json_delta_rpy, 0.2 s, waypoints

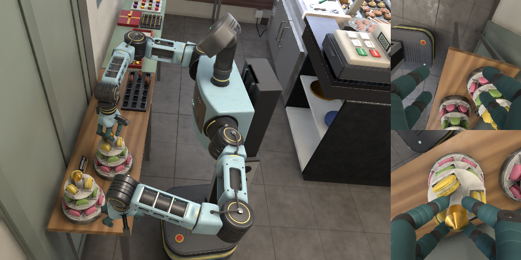R 452 -6 206, 0 -1 -100, 59 81 0, 13, tips 19 -15 131, 19 15 131, -19 15 131, -19 -15 131. L 411 374 241, 2 -21 -98, 99 11 0, 63, tips 19 40 131, 19 -40 131, -19 -40 131, -19 40 131. Base. Camera 378 896 1203, -19 -66 -73, -98 16 11

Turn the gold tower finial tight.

{"right": {"position": {"x": 0.1, "y": 0.3, "z": -0.5}, "rotation": {"roll": 0.5, "pitch": 0.0, "yaw": -2.0}, "grip": 0.03, "thumb": {"thumb_x": 0.0, "thumb_y": 4.9, "thumb_z": 0.0}, "index": {"index_x": 0.0, "index_y": -4.9, "index_z": 0.0}, "middle": {"middle_x": 0.0, "middle_y": 0.3, "middle_z": 0.0}, "ring": {"ring_x": 0.0, "ring_y": 4.9, "ring_z": 0.0}}, "left": {"position": {"x": -0.1, "y": -0.2, "z": 0.1}, "thumb": {"thumb_x": 0.0, "thumb_y": -0.1, "thumb_z": 0.4}, "index": {"index_x": 0.0, "index_y": -0.4, "index_z": 0.0}, "middle": {"middle_x": 0.0, "middle_y": -0.4, "middle_z": 0.0}, "ring": {"ring_x": 0.0, "ring_y": 0.4, "ring_z": 0.1}}}
